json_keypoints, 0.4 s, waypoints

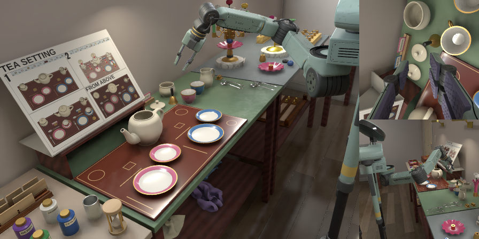R 816 -6 202, 53 12 -84, -81 -23 -54, 33. Base. Camera 120 1090 643, 49 -72 -49, -85 -51 -9
{"arm": {"points": [752.8, -20.3, 302.9, 837.4, 0.7, 216.2, 794.5, -11.7, 187.6]}, "base": [0.0, 0.0, 0.000]}

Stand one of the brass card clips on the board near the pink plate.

{"arm": {"points": [789.4, -159.3, 319.1, 853.3, -154.0, 214.3, 804.2, -164.5, 197.2]}, "base": [-0.2, -0.2, 0.000]}
